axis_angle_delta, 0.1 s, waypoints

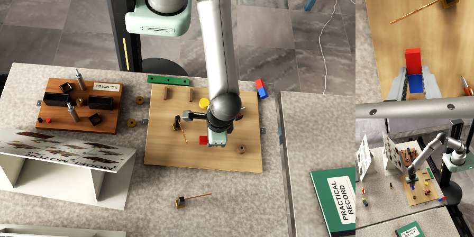R 219 -561 59, 0 0 -100, -7 100 0, 22. Base. Camera 81 -922 923, 3 44 -90, 100 6 6

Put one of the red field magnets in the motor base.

position: -6.1 1.7 7.0; rotation: -0.73 0.65 -0.20 0.8; gripper: 0.0
